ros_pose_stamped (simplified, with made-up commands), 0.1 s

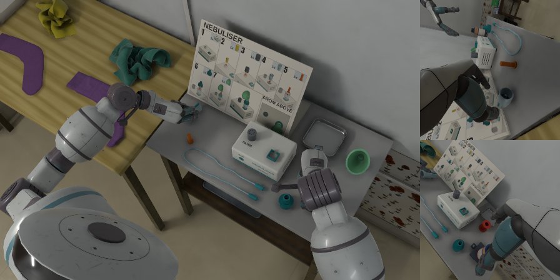R 637 -13 1002, 0 0 -100, 82 58 0, 119, tips 21 -14 152, 30 130 154, 6 130 155. L 593 498 855, 70 12 -71, -24 97 -7, 35, tips 21 -19 153, 21 -96 154, 9 -54 92. Base. Camera 170 -289 2220, 26 41 -88, 74 -66 -9
right_pose: {position: {x: 0.6375, y: -0.0129, z: 1.0016}, orientation: {x: 0.461, y: 0.887, z: 0.000, w: 0.000}}
right_gripper: {position: 0.1190}
right_thumb: {thumb_x: 0.0213, thumb_y: -0.0136, thumb_z: 0.1519}
right_index: {index_x: 0.0299, index_y: 0.1296, index_z: 0.1536}
right_middle: {middle_x: 0.0058, middle_y: 0.1303, middle_z: 0.1545}
left_pose: {position: {x: 0.5927, y: 0.4978, z: 0.8553}, orientation: {x: -0.125, y: 0.915, z: 0.015, w: 0.383}}
left_gripper: {position: 0.0353}
left_thumb: {thumb_x: 0.0214, thumb_y: -0.0194, thumb_z: 0.1529}
left_index: {index_x: 0.0213, index_y: -0.0960, index_z: 0.1545}
left_middle: {middle_x: 0.0089, middle_y: -0.0542, middle_z: 0.0924}
base: {forward: 0.0000, left: 0.0000, turn_left: 0.000}

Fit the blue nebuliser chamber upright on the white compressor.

right_pose: {position: {x: 0.6375, y: -0.0129, z: 1.0014}, orientation: {x: 0.461, y: 0.887, z: 0.000, w: 0.000}}
right_thumb: {thumb_x: 0.0212, thumb_y: -0.0135, thumb_z: 0.1519}
left_pose: {position: {x: 0.5927, y: 0.4978, z: 0.8493}, orientation: {x: -0.125, y: 0.915, z: 0.015, w: 0.383}}
left_gripper: {position: 0.0355}
left_thumb: {thumb_x: 0.0212, thumb_y: -0.0196, thumb_z: 0.1529}
left_index: {index_x: 0.0213, index_y: -0.0962, index_z: 0.1545}
left_middle: {middle_x: 0.0088, middle_y: -0.0544, middle_z: 0.0916}
base: {forward: 0.0002, left: 0.0001, turn_left: 0.000}
